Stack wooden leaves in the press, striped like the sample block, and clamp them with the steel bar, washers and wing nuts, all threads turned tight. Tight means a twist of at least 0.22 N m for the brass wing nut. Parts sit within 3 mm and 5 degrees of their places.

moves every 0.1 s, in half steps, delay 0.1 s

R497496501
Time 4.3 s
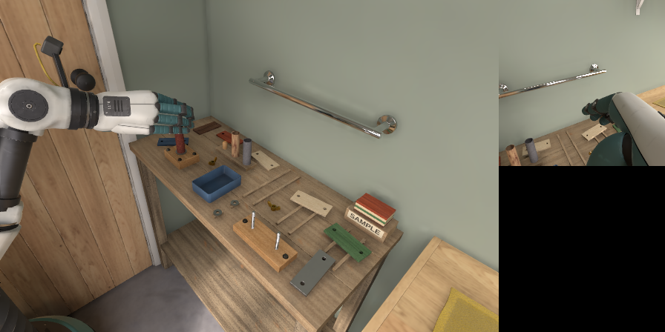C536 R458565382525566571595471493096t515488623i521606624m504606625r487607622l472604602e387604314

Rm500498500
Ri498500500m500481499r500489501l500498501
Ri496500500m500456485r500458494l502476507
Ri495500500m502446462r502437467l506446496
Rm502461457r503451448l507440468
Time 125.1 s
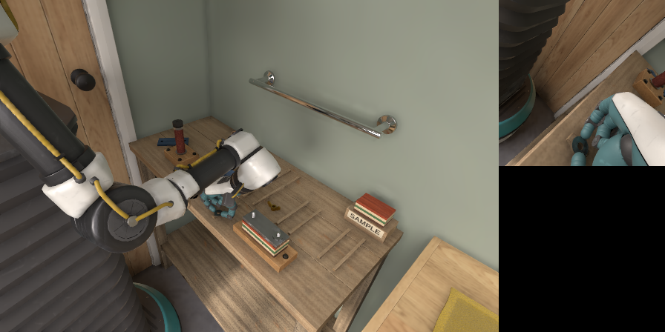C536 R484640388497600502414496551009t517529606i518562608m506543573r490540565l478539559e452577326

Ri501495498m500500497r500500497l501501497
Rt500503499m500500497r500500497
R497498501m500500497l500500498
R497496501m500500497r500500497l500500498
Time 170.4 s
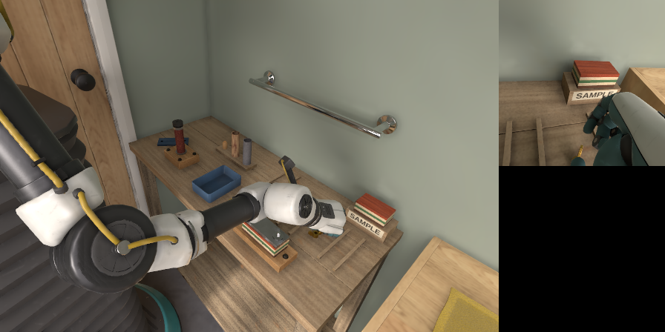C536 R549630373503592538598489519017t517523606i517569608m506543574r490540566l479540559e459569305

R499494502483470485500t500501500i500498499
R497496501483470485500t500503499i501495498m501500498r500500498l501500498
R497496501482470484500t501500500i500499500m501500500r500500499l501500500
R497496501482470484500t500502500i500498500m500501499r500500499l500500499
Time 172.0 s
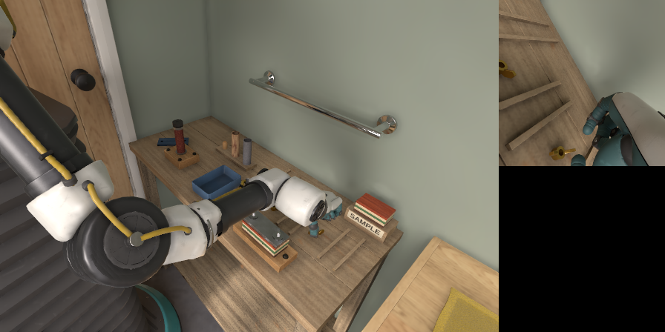C536 R549631372531595502536486592014t517526607i517568608m506544574r490540566l479539559e463566305

R496502500483470485500
R496502500485470483500
R497502501488474485500
R497500501490480489500
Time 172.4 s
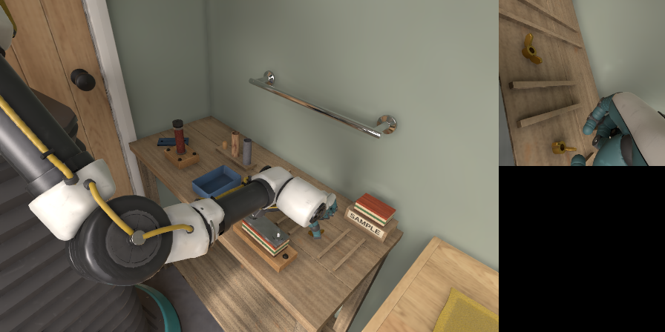C536 R549632372542591499515494599014t517526607i517568608m506544574r490540566l479539559e464566305

R497498501493488496500
hold
hold
R499514502
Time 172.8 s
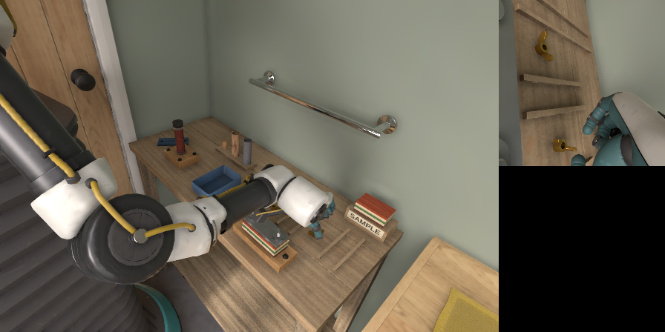C536 R549632372544590499510497599014t517526607i517568608m506544574r490540566l479539559e464565306

R499530502501500498500
R499534502
R497528501
R497522501
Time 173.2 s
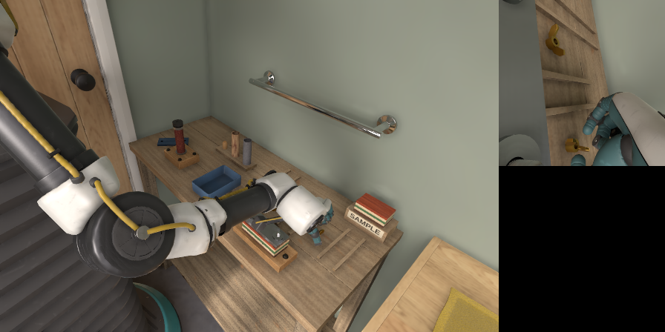C536 R549639372544590499509496599014t517526607i517568608m506544574r490540566l479539559e463568310

R496516502
R496508502
hold
Rt501505500i500495500
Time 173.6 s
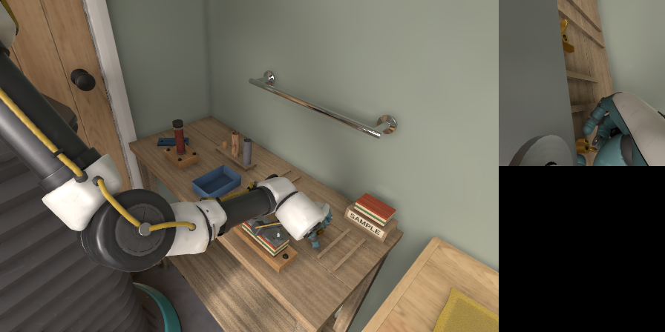C536 R549642372544590499509496599014t516526606i517568608m506544574r490540566l479539559e463568312

hold
Ri501495500
Ri501495500
Ri501495500
Rt501502500i500495500
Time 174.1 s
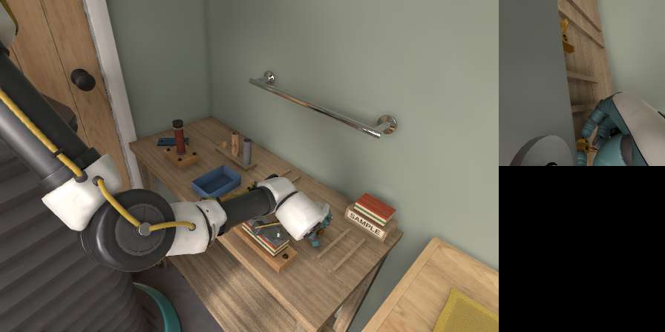C536 R549642372544590499509496599006t517531606i518561608m506544574r490540566l479539559e463568312

R498500499t501503500i500495500
Rt501504500i500498500
Rt500501499i500499499
Rt501503498i501497498m500500498r500500497l500500498
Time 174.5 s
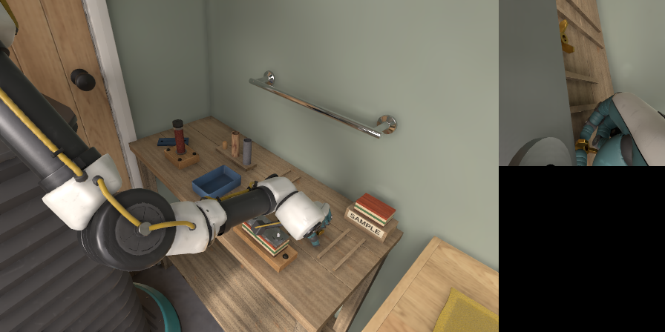C536 R549642372544590499509496599003t517533606i518559608m506544574r490540566l479539559e463568312

Rt501504498i501495497m500500497l501500497
Rm500500497r500500497
Ri501494498m500500497r500500497l501501497
Rm500500497r500500497
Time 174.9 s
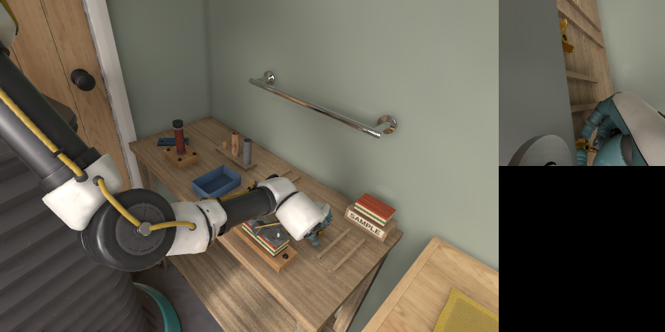C536 R549642372544590499509496599003t517533606i518559607m506544571r490540563l479539557e463568312

Rm500500497r500500497l500500498
R498498499m500500497r500500497l500500498
R498490499
R497480501m500500497r500501498l500501498
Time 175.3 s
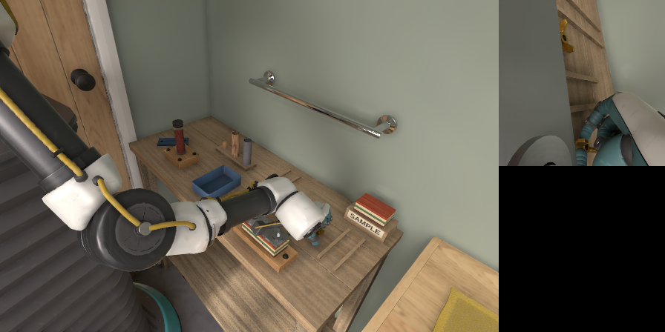C536 R549642372544590499509496599003t517533606i519559608m506544567r490540559l479540553e463568311

R494460501t500502499i500496498m500500497r500501498
R489446503t500501499i500497498m500501499r500502499
R472434511497504501500m500500501r500501501l500500501
R451430519494508501500m500500502
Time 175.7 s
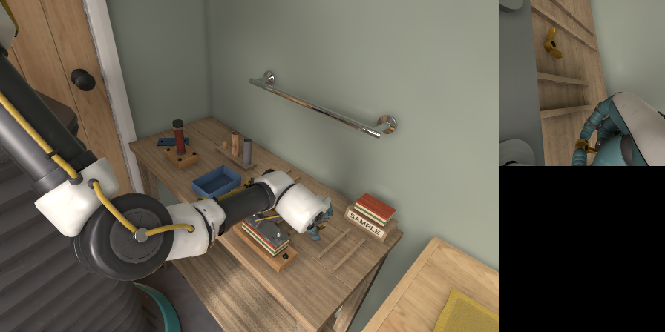C536 R548633372544590499510497599004t518533607i518559608m506544564r490542557l478541552e462566305

R432432519496510500500m500500502r499500502l500500502
R422434515496512500500i501496498
R413448507498514499500t500502498r500501500l501500500
R407464498501516498500t500503498i501495498m500500499r500501498l501500499
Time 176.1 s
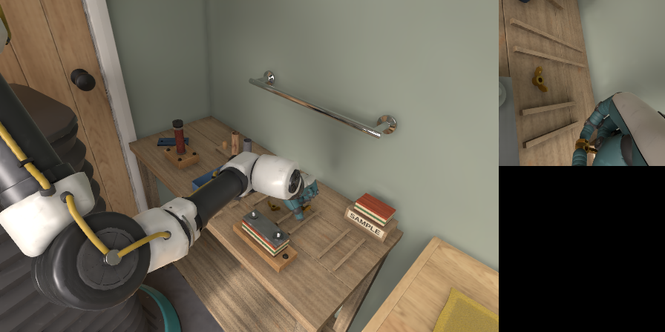C536 R533619375544589492518500598003t518533606i518559608m506544567r490542559l478541554e455566295

R403484489503516499500m500500497l500501498
R409496488503516499500t500504498i501494497r500501498
R423506492503514502500m500501498r500501498l500501498
R441510496503510502500
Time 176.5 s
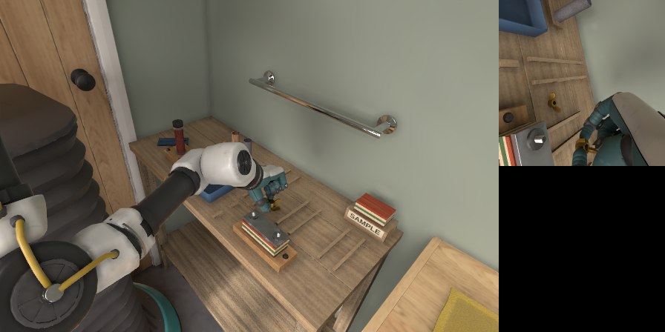C536 R514617373544589489529498596003t517533606i518559608m506544564r490543557l478542552e440570290

R468508499t500503498i501495497
R490502501500502500500t500501499i500496498l500499500
Ri500497499m500499502r500499502l501499502
Rm500499503r500499503
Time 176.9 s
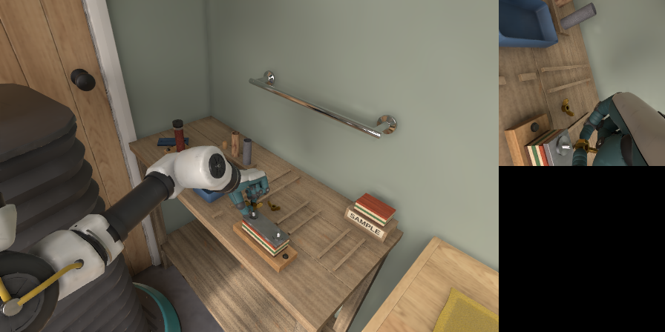C536 R508618372543590489532496595004t517533607i518559608m506545563r490543556l478542551e435571290

Rm500499503r500499503l501499502
Ri501497498m500500502l500499502
R500500504
hold
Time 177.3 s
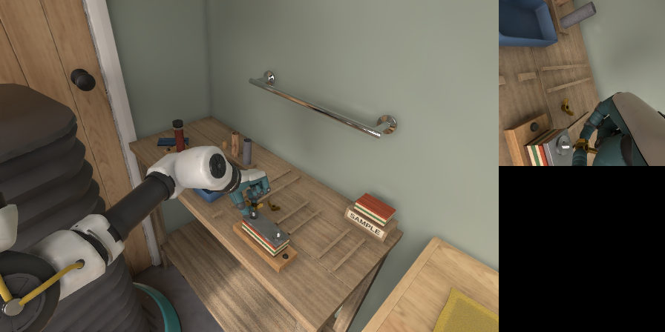C536 R508618372543590489532497595003t517533607i518559608m506544567r490542560l479540554e435571290

R500500504
hold
hold
hold
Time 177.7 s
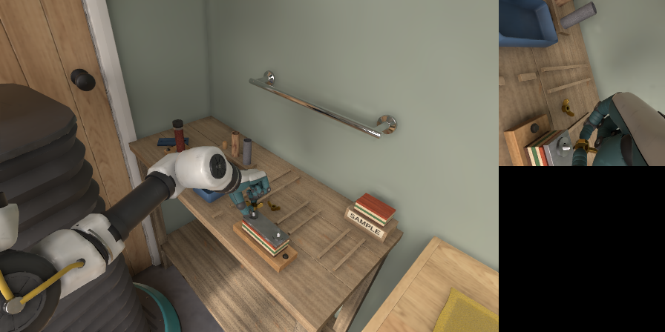C536 R508619373543590489532497595003t517533606i519559608m506544567r490542560l478540554e435572291

R499504502
R499510502
R501510503499500497500
R501508503
R499506502
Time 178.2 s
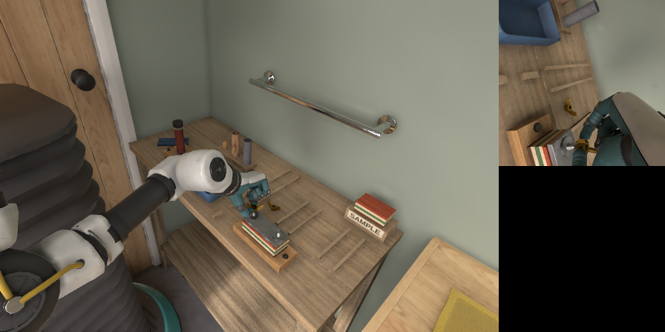C536 R509621373544589488532496595003t517533606i519559608m506544567r490542560l478540554e433573292

R499504502
R499504502
R499502502
R499500502
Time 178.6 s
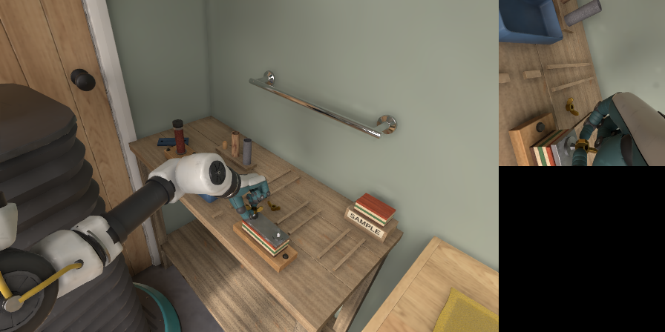C536 R508622373544589488532496595003t517533606i519559608m506544567r490542560l478540554e433573293

hold
hold
hold
R499502502
R499506502
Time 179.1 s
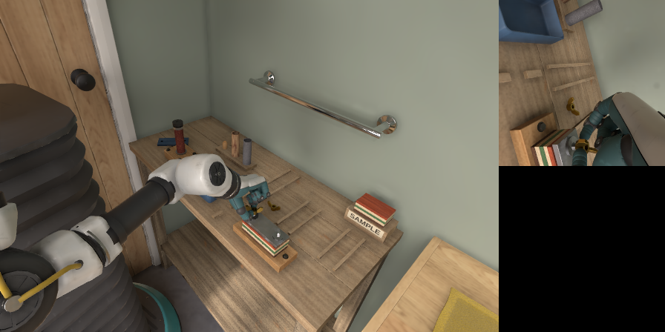C536 R508623372544589488532496595003t517533606i519559608m506544567r490542560l478540554e433573293

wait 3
Ri500499500
Rt500499500i500501500
Rt500496501i500503500
Rt500494502i500505500
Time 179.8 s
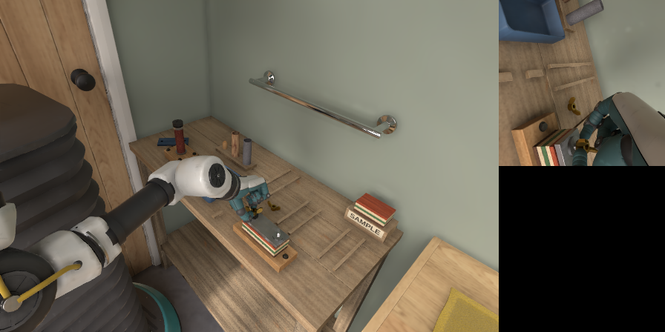C536 R508623372544589489532496595004t517532606i519560608m506544567r490542560l478540554e432573293

Rt500492501i499509500m500499503r500500502l500500502
Rt500496500m500499505r500500503l500500503
Rt500498499i499504500m500500505r500500503
Rt500500499i499501500m500500504
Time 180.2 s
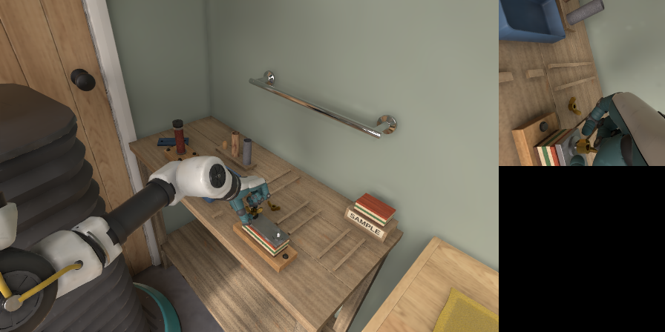C536 R508624373544589489532496595016t517525607i518568608m506543571r490542562l478540557e432573293

Rr500500502l500500502
hold
hold
R500480504r500499501l501499501
R503458507t500501500i500499500r500498502
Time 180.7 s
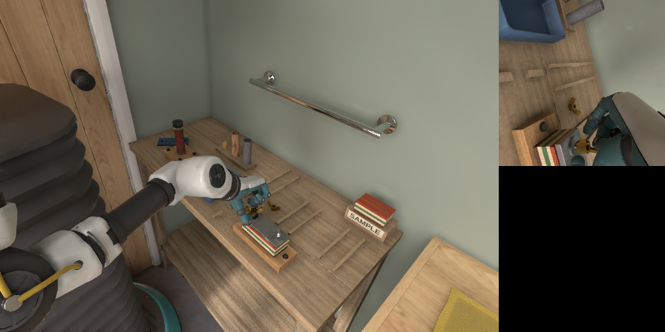C536 R508623373544589488532496595016t517525606i517569608m506543574r490542564l478540559e433573293

R522442518498504499500r500499501
R541442533498508499500
R559456553499512497500
R569478567499514497500
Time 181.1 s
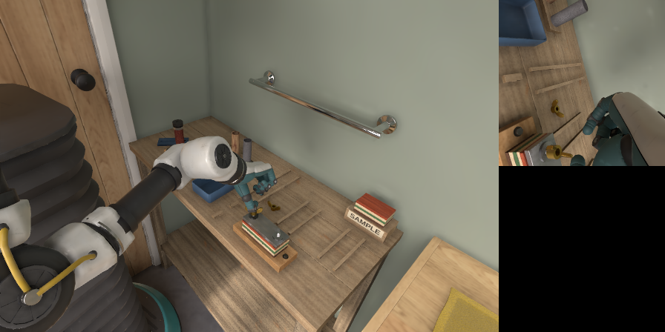C536 R515612377544589486536496593015t517526606i517568608m506543574r490540566l479539560e440575300

R563512573501516498500
R546544569502516501500
R518570554502514501500
R494580536502512501500
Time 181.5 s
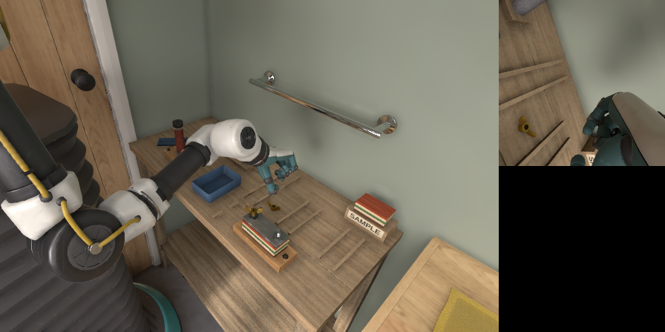C536 R527617391542589482547496588015t517526606i517568608m506543574r490541566l479539560e441580323

R481576519501508503500
R480556509501506503500
R486530503
hold
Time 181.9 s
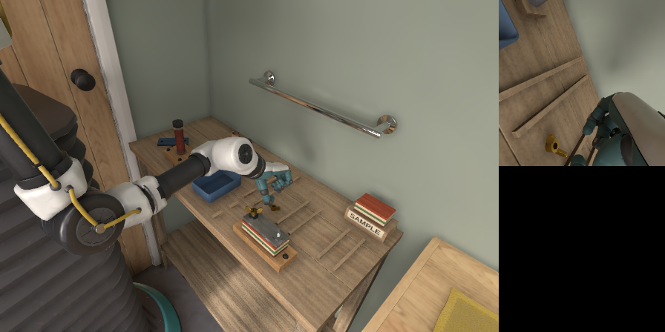C536 R524632395538590480552497585015t517526606i517568608m506543574r490541566l479539560e437582329

R497500501
hold
R497500501
R498512499501502498500
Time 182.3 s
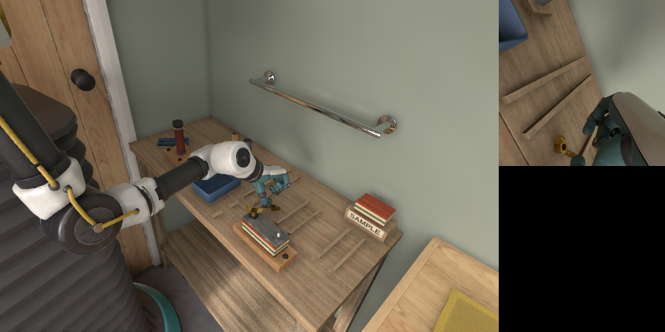C536 R523633395539590480552497585015t517526606i517568608m506543574r490541566l479539560e436582329

R500526500501504498500
R500532500
R499528502
R497524501
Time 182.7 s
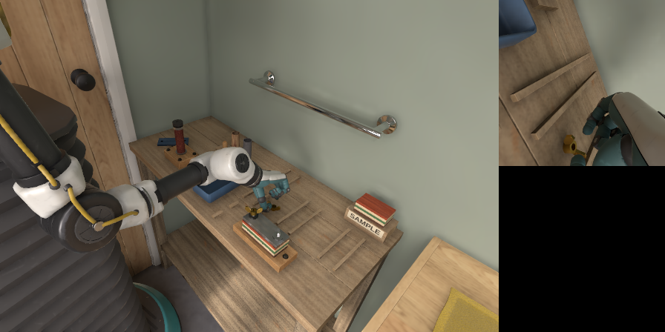C536 R524639395539590480553496584015t517526606i517568608m506543574r490541566l479539560e436582331

R497516501
R498508499
hold
hold
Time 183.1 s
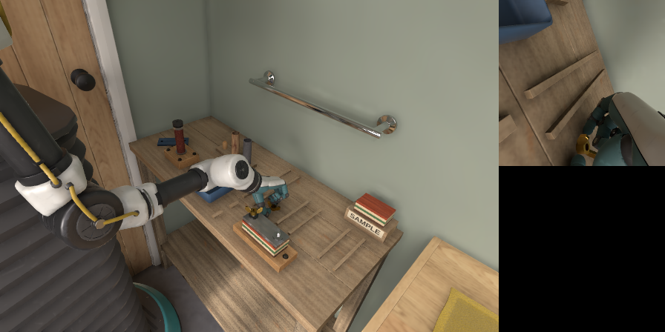C536 R523642395539590480553496584014t517526606i517568608m506543574r490541566l479539560e436582331

Rt501504500i501495500
hold
Ri501495500
Rt500503500i500495500
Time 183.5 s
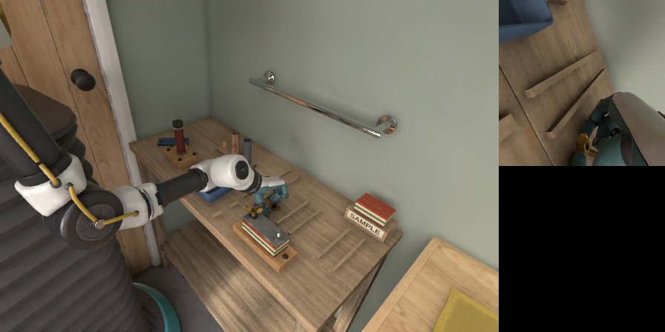C536 R523642395539590480553496584009t517529606i518563608m506543574r490541566l479539560e436582331

Ri500495500
Rt500502500i500495500
Rt500503500i500495500
Rt500504500i500495500
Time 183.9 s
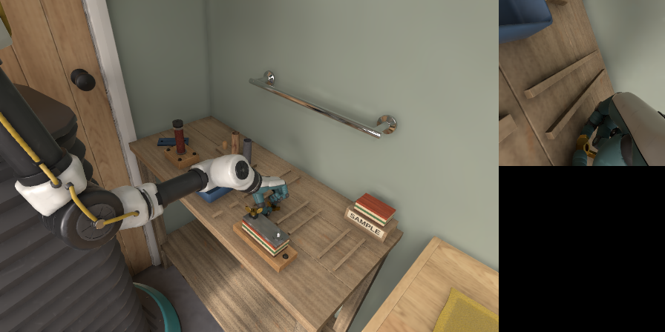C536 R523642395539590480553496585004t517531606i518558608m506543574r490541566l479539560e436582331

Rt500501499i500499499
Rt501503498i501497498m500500498r500500498l500500498
Rt501505497i501495496m500500497r500500497l501500497
Rm500500497r500500497
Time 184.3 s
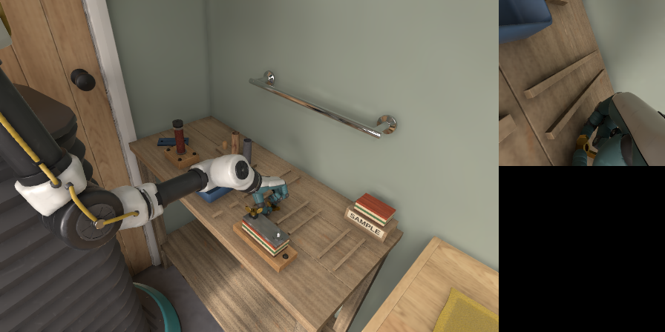C536 R523642395539590480553496585003t517532606i518559608m506543572r490540564l479539558e436582331

Ri501494497m500500497r500500497l501501497
Rt500503498m500500497r500500497
Rm500500497r500500497l500500498
R499498502m500500497r500500497l500500498
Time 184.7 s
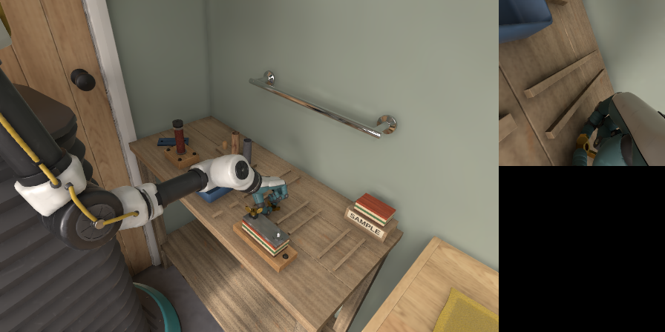C536 R523642395539590480553496585003t517533606i518559608m507543568r490540560l479540555e436582331

R499490502
R500478500m500500497r500501497l500501498
R504458498498502499500t500502499i501495498
R509442494498504499500t500500499i501497498m500501499r499502499l500501499
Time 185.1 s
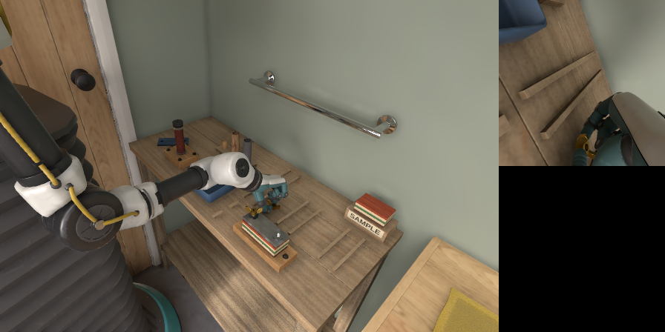C536 R524638395539590479554496584003t518533606i518559608m507543565r490541557l479540552e436582330

R524432480500508500500m500501501r499501501l500500501
R539428463501512498500m500500502r500500502l500500502
R539428444501516498500t499501499m500500502r500500502
R524434428501518498500
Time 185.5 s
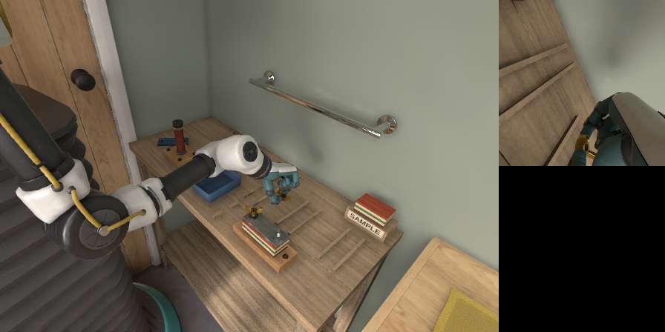C536 R531623387538590477560495580004t518532606i519559607m507544566r490542559l478541554e442580323

R497444414500518500500
R473458410500518500500i500497499m500500501r500500501
R461478412498518499500t500502499
R456498416497516501500i500496499m500500499r500500499
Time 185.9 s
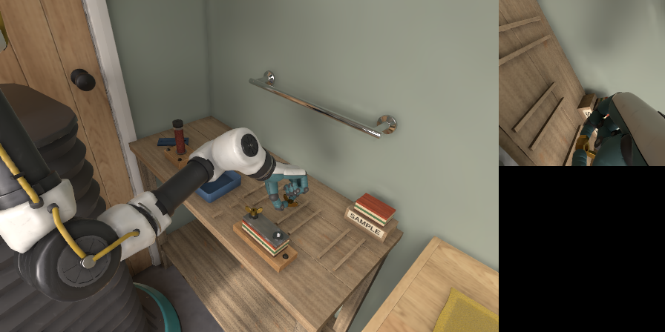C536 R527615368535590472570495571004t518532606i518559608m507544567r490542560l478541554e444574302

R464514430499512502500t500503499i501495498m500500498l500500499
R476520447499510502500t500502499i501496498m500500497r500501498l500501498
R488514474t499500499i500497498m500500499r500500499l501500499
R495504492i500497498m500500501l501500501
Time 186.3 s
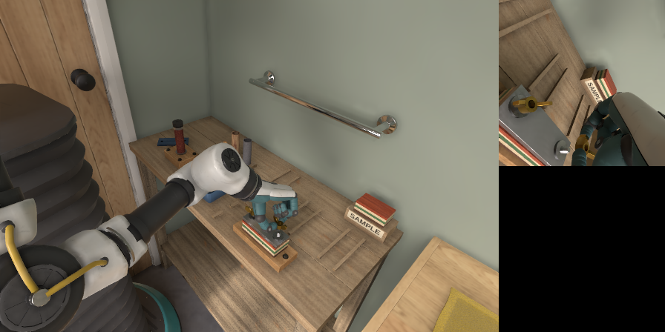C536 R522618356532590470575496566004t518532607i518559608m507544565r490542558l478541552e442569290

R499498502m500500502r500499501
Rm500500502
hold
R502504504
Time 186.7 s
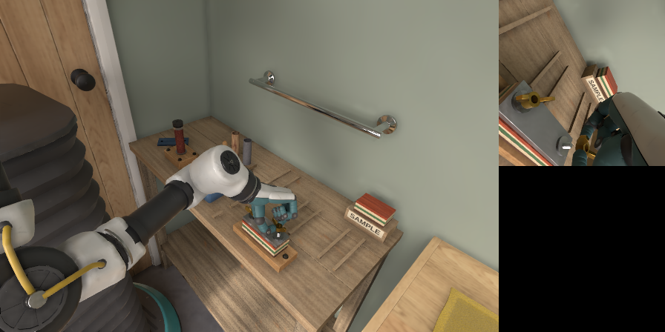C536 R522619356532590469575496566004t517532606i518558608m507544567r490541559l479541554e442569290

R504510505
R504510505
R501508503
R498506503
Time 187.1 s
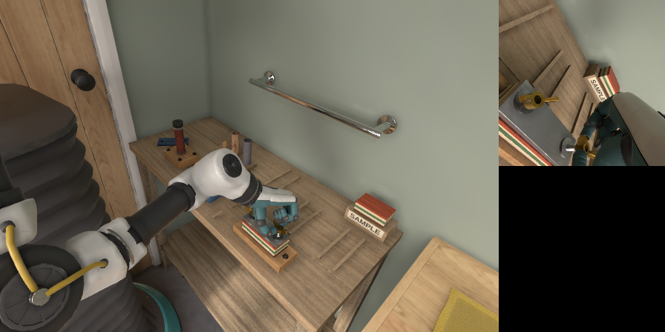C536 R522621357532590469575496566004t517532606i518558608m507544567r490541559l479541554e441571292

R498504503
R499502502
R499502502
hold
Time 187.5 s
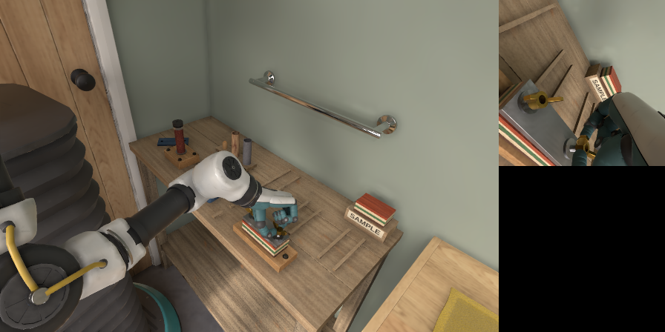C536 R522622357532590469575496566004t517532606i518558608m507544567r490541559l479541554e440571293

hold
R499498502
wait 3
R499502502
R499504502
R499502502
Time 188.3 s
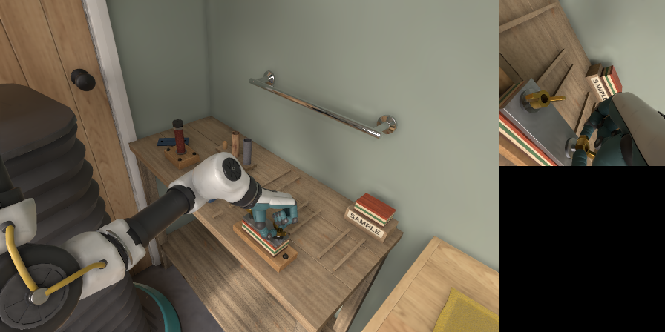C536 R522623357532590469575496566004t517532606i518558608m507544567r490541559l479541554e440571293

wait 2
Ri500499500
Rt500500501i500499500
Rt500498500i500502500
Rt500495500i500505500
Rt500492501i499510500m500500502r500500502l500499501
Rt500496500m500500504
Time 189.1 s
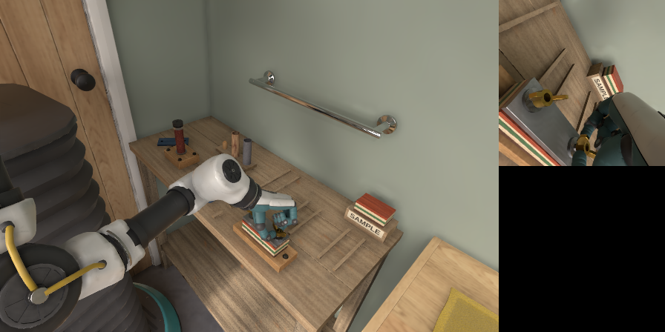C536 R522623357532590469575496566010t517528606i518562608m507544567r490541559l479541554e440571293

Rm500500505l500500503
Rm500500504r500500502l500500503
Rm500500503
Rr500500502l500500502
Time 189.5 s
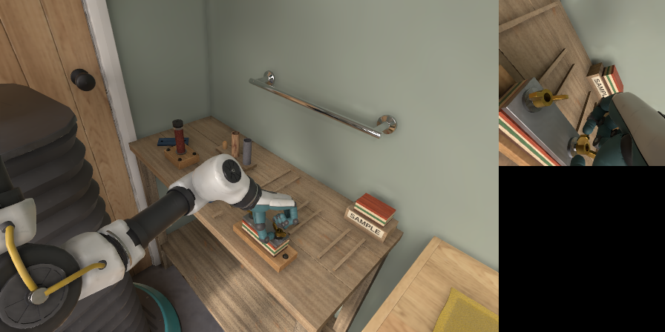C536 R522623357532590469575496566016t517525606i517569608m507544573r490541562l478540557e440571293

Rr500500502
Rr500500502
Rr500500502l501499501
R499490502
R501474503r500499501
R494460510503498499500r500499501
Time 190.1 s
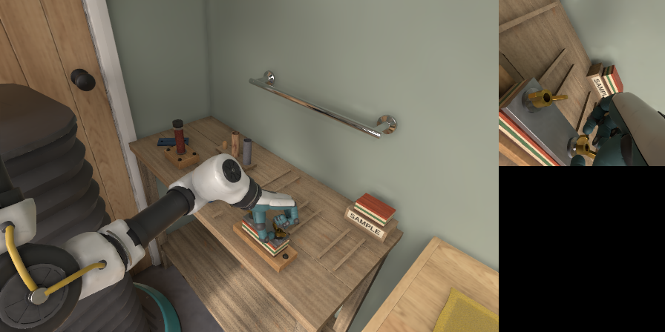C536 R522622357532590469575496566016t517525606i517569608m507544574r490541565l479539559e441571292

R482456524513496499500
R475460532518496497500
R475470532518494497500
R482482524514496497500
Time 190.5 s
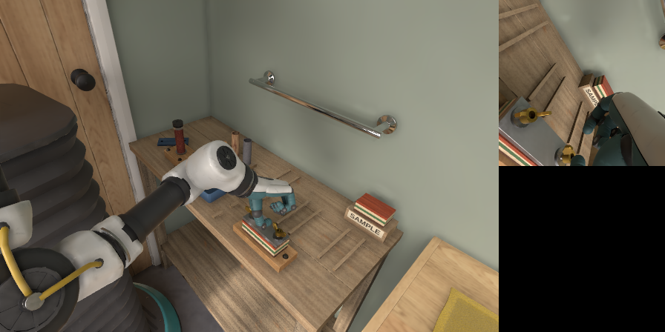C536 R519614362534592479573489567016t517525606i517569608m507544574r490540566l479539559e440569289

R492490514507498500500
hold
hold
hold
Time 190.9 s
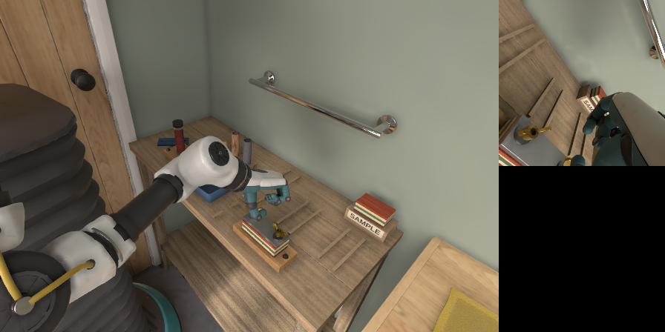C536 R517613364534592484572485568016t517525606i517569608m507544574r490540566l479539559e440569288

hold
hold
Rt513507503i499508503m499500507r500500501
Rt536524500i500530509m498510532r499500517l500498505
Rt546542489i504556501m497553550r496527548l497507528
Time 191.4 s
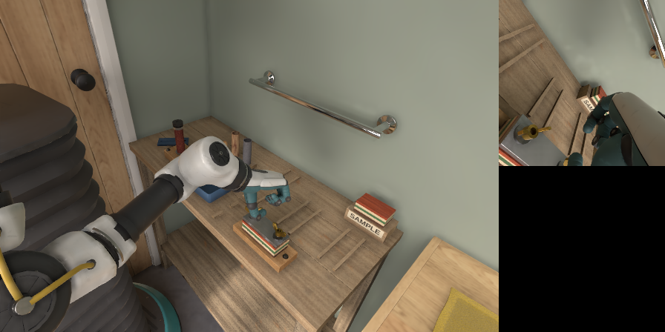C536 R517613364534592484572485568014t534533610i516581614m506544587r490539571l479538561e440569288

Rt534555475i507557490m498597527r493579545l488542544
Rt505555467i508540481m500595492r493597513l479577522
Rt490538475i506514490r496573482l482570498
Rt493518485i504507493m501511492r500523488l495536487
